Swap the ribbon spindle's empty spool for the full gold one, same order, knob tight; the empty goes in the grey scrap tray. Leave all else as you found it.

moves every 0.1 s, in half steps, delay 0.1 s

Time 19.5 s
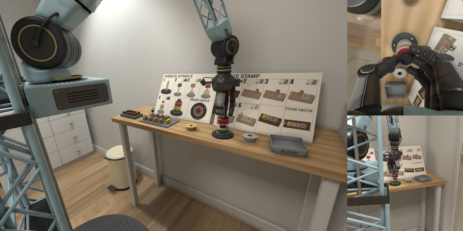C518 R550561429502600503538496592026t500476676i530517676m500526679r470516676e492396398

R502500501499392502500
R502500501499394502500
R502500501502396501500i500499500m500488497r500499500
R499500502502396501500
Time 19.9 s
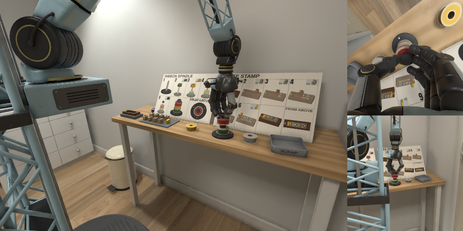C518 R551561429499600503459497591026t500477676i530517676m500526679r470516676e496399386

R499500502500396500500
R499500502500396500500
R499500502499398502500
R499500502499400502500t500509497m500490497
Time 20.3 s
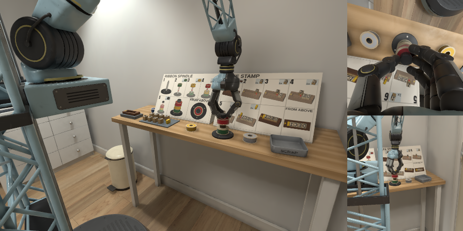C518 R551561430497600501406497534026t500476676i530516676m500526679r470515676e500404375

R499500502500400500500t500504499m500495499
R497500501502400501500t500499500m500499500
R497500501502422501500i500501500m500501500r500501500
R498500499500464500500t500499500i500502500r500502500
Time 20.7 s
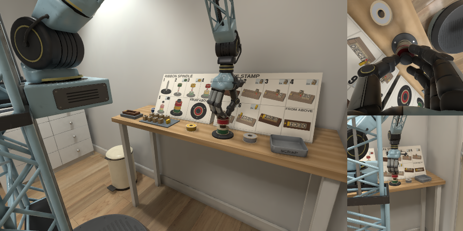C518 R551561430497600499408496460028t500475676i530516676m500526679r470515676e504409367

R497500501500492500500m500501500
Rt500498500i500503500m500502500r500503500
Rt500495500i500507501m500505500r500507501
R500500500t500493499i500510501m500505499r500511501
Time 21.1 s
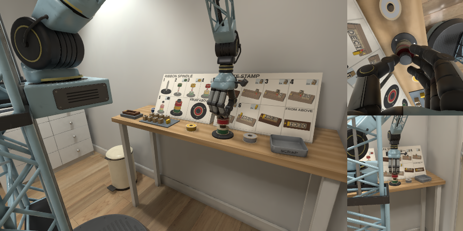C518 R551561430497600498416497445031t500474676i530518676m500528679r470517676e504411365

Rt500495499i500509501m500502499
Rt500498500i500506501m500499499r500506501
R500500500500508500500r500503501
R500500500500542500500
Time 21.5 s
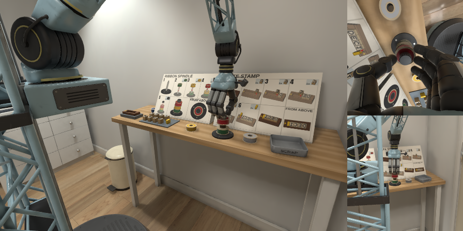C518 R551561430497600498416496446040t500468676i530528677m500531678r470527677e504411365

R500500500498580499500m500499500
R500500500498598499500r500501500
R498498499500600500500
R499500497500598500500e485478531
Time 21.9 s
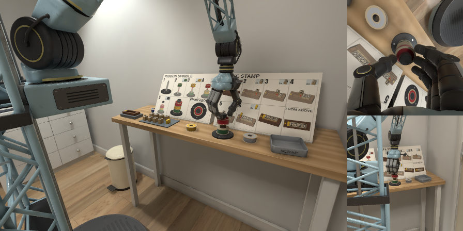C518 R551561430497600500400496493039t500468676i530529678m500530678r470529678e502407371

R499500497500600500500
R500500500500600500500
R500498500498602499500
R498498499498604499500
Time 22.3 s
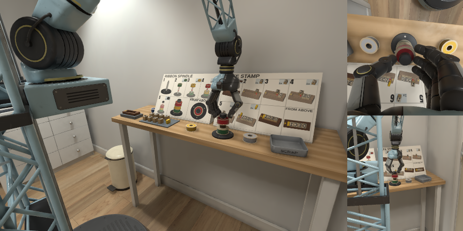C518 R551561430497600503423496564039t500468676i530529678m500530678r470529678e499402379

R498498499500604500500
R498500499500604500500
R498500499500604500500
R497500501498604499500
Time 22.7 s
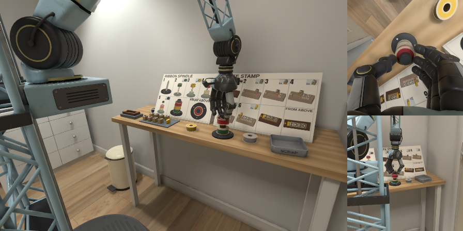C518 R551561429499600504491496600039t500468676i530529678m500530678r470530678e495398390

R500498500498606499500
R499498502500608500500
R499500502500610500500
R498500499500610500500
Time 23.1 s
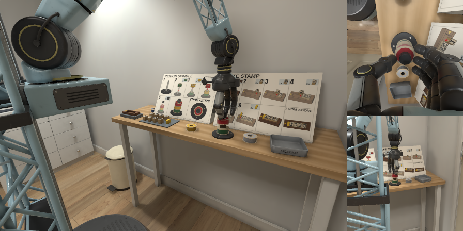C518 R550561429502600503566496575039t500468676i530529678m500530678r470530678e490395403

R499500502498608499500
R499500502498608499500
R499500502500610500500
R499500502500610500500
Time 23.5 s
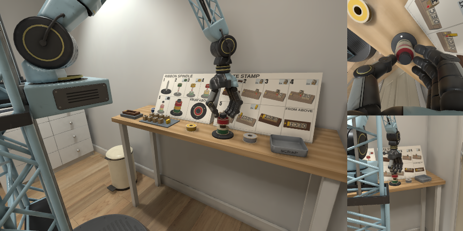C518 R550561429504600500600496501039t500468676i530529678m500530678r470530678e485395417

R500500500500606500500
R501500503500604500500
R502500501499604502500
R502500501499604502500
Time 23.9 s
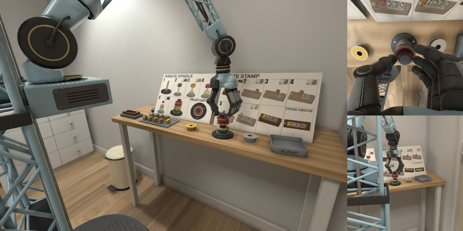C518 R550561429503600498569497428038t500468676i530529678m500530678r470530678e481397430

R502500501500604500500
R500500500498604499500
R500500500500602500500
R500502500500600500500
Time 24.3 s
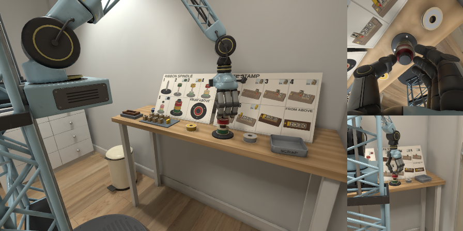C518 R550561429500600497497497400038t500468676i530529678m500530678r470530678e478402443

R501502498499600502500
R500500500499600502500
R500500500500598500500t500504500i500497500m500497500r500497500
R501500498500596500500t500507500i500494500m500494500r500493500
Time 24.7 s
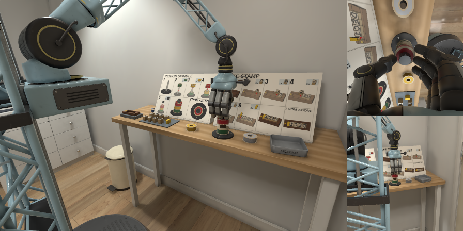C518 R550561429497600498428496430038t500468676i530529678m500530678r470530678e475408454

R501500498500586500500t500510500i500491500m500491500r500490500
R500502500500550500500t500505500i500495500m500495500r500495500
R500500500500516500500t500500499i500495500m500501500r500495500
Rt500504499i500500499m500498499r500499500
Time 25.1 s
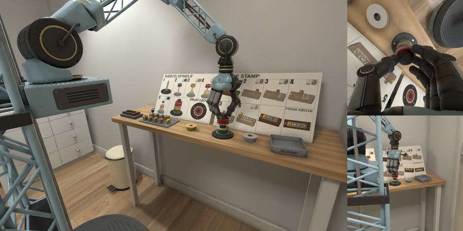C518 R550561429497600499402497482028t500474677i530522678m500525679r470521678e473413460

Rt500508497i500499499m500495498r500498499
R500500500500490500500t500512496i500497499m500492498r500496498
R498500499500456500500
R497500501500420500500
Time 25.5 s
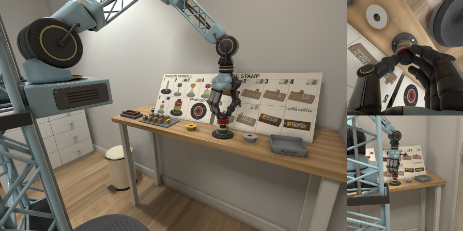C518 R551561429497600499402497480027t500475676i530520677m500526678r470519677e473413460

R497498501500404500500m500492498
R497498501500400500500
R497498501500398500500
R496498500500398500500
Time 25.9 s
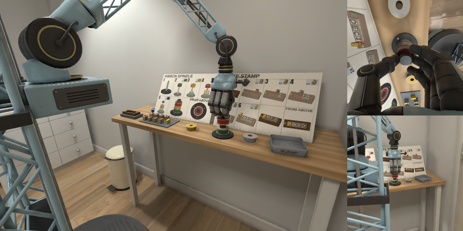C518 R551561429498600497435497424027t500476675i530517677m500526678r470516676e476407452

R497498498500398500500
R497498498500398500500
R497498498501398498500
R498498496501396498500m500491498
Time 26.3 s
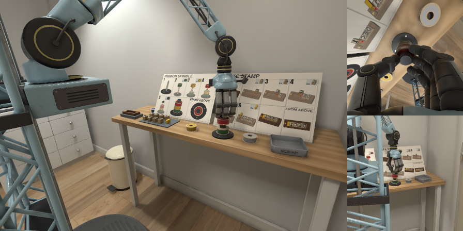C518 R550561430500600496505496400027t500476675i530517677m500526678r470516676e478402442

R498498496500396500500
R499498497500394500500
R499498497500394500500
R500498496500394500500
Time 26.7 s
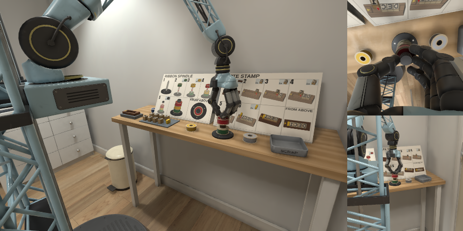C518 R550561430503600497574496433027t500476675i530517677m500526679r470516676e481397430

R500498496500394500500
R500498496502392501500
R500498496502390501500
R502498497500388500500
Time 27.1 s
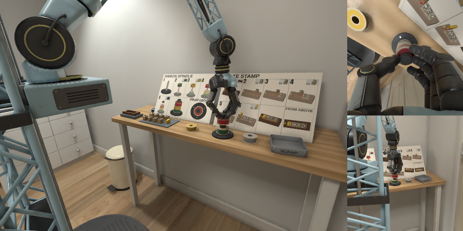C518 R550561430504600500600496506026t500476675i530517677m500526679r470516676e485395417

R502498497500388500500
R504498498502388501500
R504500498502390501500
R503500499500390500500
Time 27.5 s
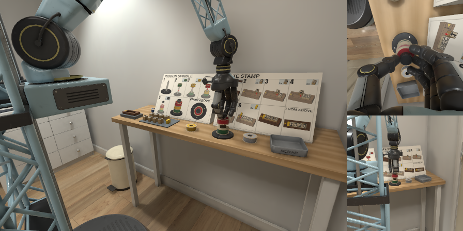C518 R550561429502600503562497578026t500476675i530517677m500526679r470516676e490395403

R503498499500390500500
R503498499500392500500
R503500499499394502500t500509498m500490497
R502500501499394502500
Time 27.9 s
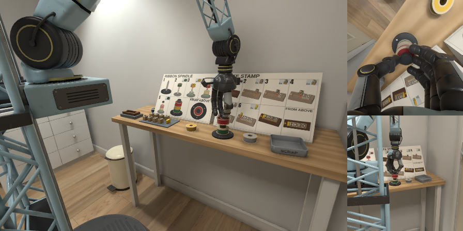C518 R551561429500600503484497599026t500477675i530517677m500526679r470516676e494397390

R501498503502394501500
R501500503502396501500
R501500503500396500500
R499500502500396500500i500499500m500489497r500499500
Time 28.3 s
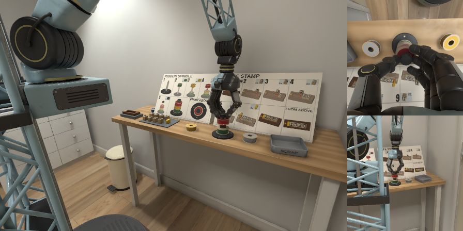C518 R551561429497600502418496557026t500477676i530517677m500526679r470516676e499402378

R499500502500400500500
R499500502500400500500t500505498m500494498
R497500501500400500500t500501500i500501500m500499500r500501500
R497500501499414502500t500499500m500501500
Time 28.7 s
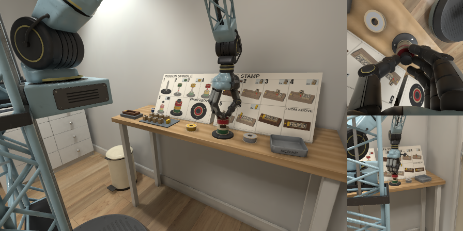C518 R551561430497600499401497483027t500477676i530516677m500526679r470516676e503407369

R497500501499452502500i500502500r500502500
R499502502500484500500t500500499i500502500m500501500r500502500
Rt500499500i500502500m500501500r500502500
R498500499t500496500i500505500m500505500r500505500
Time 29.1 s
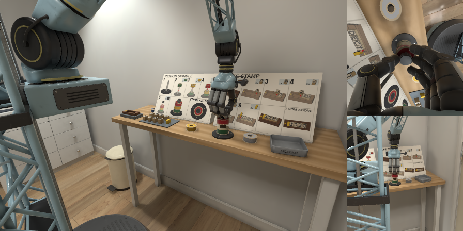C518 R551561430497600498416496445030t500475676i530518677m500528679r470517676e504410365

Rt500492500i500509501m500506500r500509501
Rt500492499i500509501m500503499r500509501
Rt500496499m500500499r500507501
R500500500500510500500m500498500r500504501
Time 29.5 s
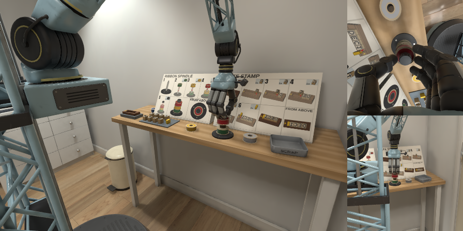C518 R551561430497600498416497445041t500469676i530526677m500533679r470525677e504410365

R500500500500546500500t500501501m500497500
R500500500500582500500t500501501m500498500
R500498500500596500500t500501500r500501500
R501498498500598500500i500501501
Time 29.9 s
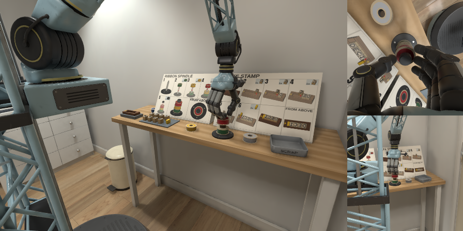C518 R551561430497600499403496475039t500468676i530528678m500530678r470529678e503408369

R499500497500600500500
R498500499501602498500
R498500499498602499500
R498498499498602499500
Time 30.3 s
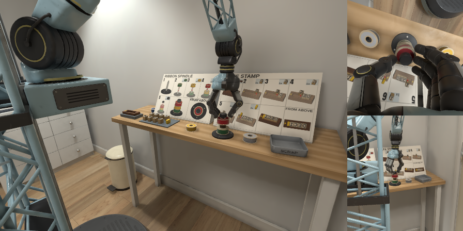C518 R551561430497600502413496549038t500468676i530530678m500530678r470529678e499403377

R500498500500604500500
R498498499500606500500
R498500499500606500500
R500500500500606500500
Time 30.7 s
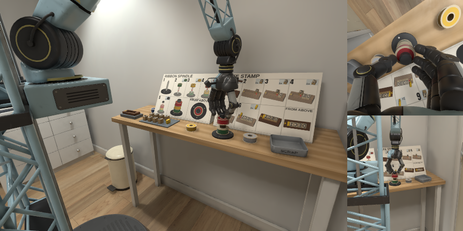C518 R551561429499600504474496596038t500468676i530530679m500530678r470529678e495398388

R498500499500608500500
R498500499498608499500
R499498502498608499500
R498500503500608500500
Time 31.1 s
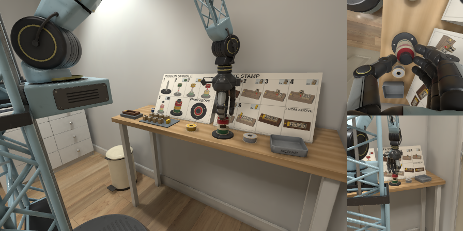C518 R551561429502600503553496585038t500468676i530530678m500530678r470529678e491395401

R499500502500606500500
R500500500500606500500
R499500502500608500500
R499500502499608502500
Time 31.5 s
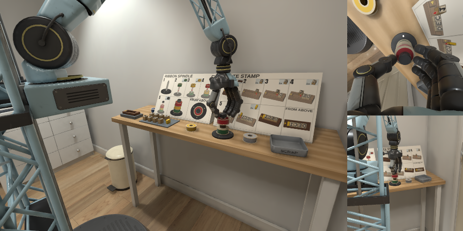C518 R550561429503600501598496520038t500468676i530530678m500530678r470529678e486395414

R500500500499608502500
R499500502498606499500
R502500501498606499500
R502500501500604500500
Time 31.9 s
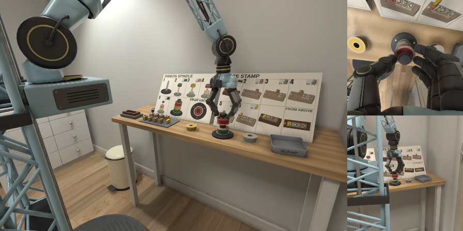C518 R550561429503600498581497441038t500468676i530530678m500530678r470529678e482397428

R502502501500602500500
R500500500500602500500
R500500500499602502500
R500502500499602502500
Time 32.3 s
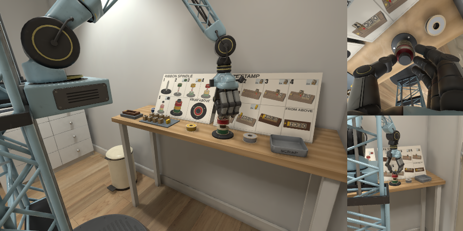C518 R550561429501600497515497401038t500468676i530530678m500530678r470529678e478401440

R500502500500602500500
R500500500500600500500
R501500498499598502500
R503500499499598502500
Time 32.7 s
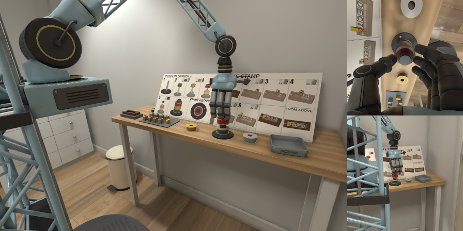C518 R550561429498600498442497419038t500468676i530530679m500530678r470529678e476407451

R500502500500598500500i500498500m500498500r500499500
R498500499500596500500t500504500i500494500m500495500r500496500
R499500497500594500500t500508500m500492500r500492500
R503500499500572500500t500510500i500494500m500494500r500490500
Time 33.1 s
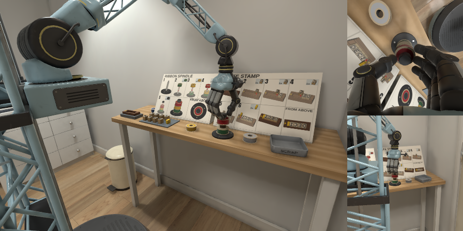C518 R550561429497600500402497480036t500469676i530527679m500528678r470528678e473413460

R500502500500534500500t500504500i500494499m500499499r500495500
R500500500t500501500i500498499m500498499r500499500
Rt500503498i500498499m500495498r500500499
Rt500508497i500498499m500493498r500498499
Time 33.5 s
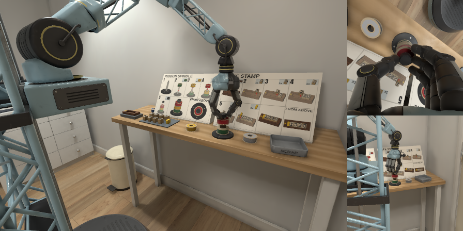C518 R551561429497600500401497513029t500474676i530521678m500526678r470521678e472415463

R500500500500478500500t500511497i500496499m500492498r500496499
R499500502500440500500t500510497m500492498
R499500502500414500500m500491498
R499498502500404500500
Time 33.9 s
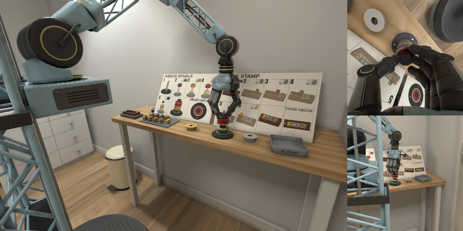C518 R551561429497600500401497484026t500476675i530518677m500525678r470518677e473414461

R498498503500400500500i500499500m500490498r500499500
R497500501498400499500t500509497
R497500501498402499500i500499500
R497498501500402500500t500510497
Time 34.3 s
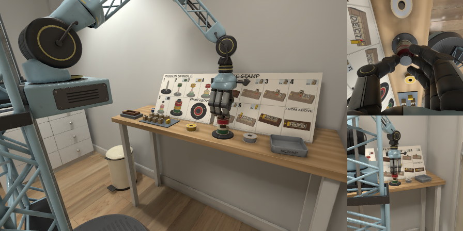C518 R551561429498600497438496421026t500476675i530517677m500525679r470517677e475408453

R497498501500400500500
R496500500500398500500
R497500498500398500500
R497500498500398500500
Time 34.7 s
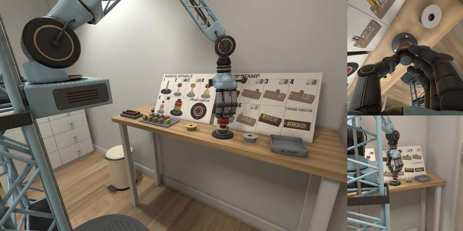C518 R550561430500600496510496401026t500477675i530516677m500526679r470516677e477402443

R498498496500398500500
R498500496502396501500
R498500496502394501500
R499498494500392500500i500499500m500488497r500499500
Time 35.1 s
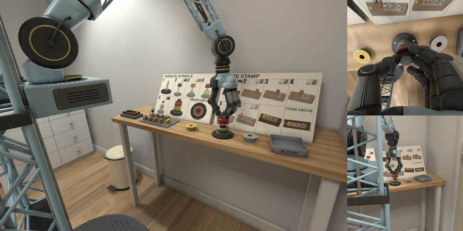C518 R550561430503600497577496436026t500477675i530516677m500526679r470516677e481397431

R499500494500392500500
R500500496502392501500
R502500494502392501500
R502500494500392500500
